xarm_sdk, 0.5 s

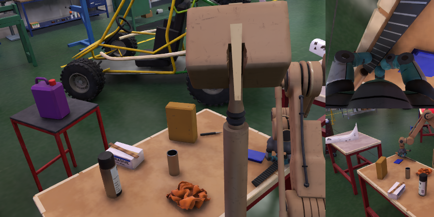R 549 -37 13, -1 -1 -100, 68 74 -2, 17, tips 0 -29 111, 12 7 101, -12 7 101. Camera -568 233 891, 87 17 -47, 13 -99 -11
arm.set_servo_cartesian([549.3, -37.0, 12.8, -178.9, -0.1, 137.4])
arm.set_gripper_position(112)
arm.move_thumb(0.0, -29.2, 111.0)
arm.move_index(12.4, 7.1, 101.2)
arm.move_middle(-12.0, 6.9, 100.8)

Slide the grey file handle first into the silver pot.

arm.set_servo_cartesian([549.6, -37.3, 56.9, -179.0, -0.1, 137.4])
arm.set_gripper_position(14)
arm.move_thumb(0.0, -16.2, 101.0)
arm.move_index(9.7, 5.5, 100.6)
arm.move_middle(-10.6, 6.3, 101.6)
